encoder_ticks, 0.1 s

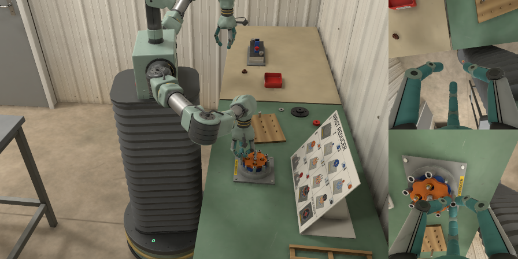R joints 95 69 -108 128 -125 93 66, 364 -327 957, 0 0 -100, -84 55 0, 8, tips 0 -12 146, 11 6 146, -11 6 146. L joints 142 52 -118 125 -90 104 -46, 355 250 1196, 0 0 -100, 22 -97 0, 45, tips 0 31 147, 27 -15 147, -27 -15 147. Torso joints 426. Base. Camera 169 -1532 1965, 0 81 -59, 100 -3 -4
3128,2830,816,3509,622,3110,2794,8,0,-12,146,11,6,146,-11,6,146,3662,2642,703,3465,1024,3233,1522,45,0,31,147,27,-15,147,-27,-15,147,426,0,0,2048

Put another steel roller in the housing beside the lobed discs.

3117,2828,814,3507,615,3100,2800,0,0,-3,141,-2,-2,139,2,-1,139,3662,2642,703,3465,1024,3233,1522,45,0,31,147,27,-16,147,-27,-15,147,426,0,0,2048
